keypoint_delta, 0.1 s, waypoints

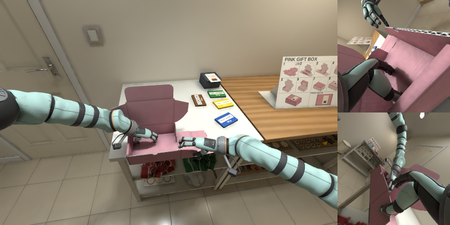R 81 470 295, -52 82 23, -80 -56 19, 59, tips 13 4 104, 18 75 105, 3 75 105. L -98 536 377, -2 98 18, -99 1 -15, 63, tips 11 -2 104, 16 -77 105, 3 -77 105. Base. Head -8 38. Camera 1411, 1 68 73, 100 -1 0

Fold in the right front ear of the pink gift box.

R499512503505503498497498500t500500500i500501500m500500500 L500508501493500498502502499t502501501i501500500m500500500 B500500500 E498496
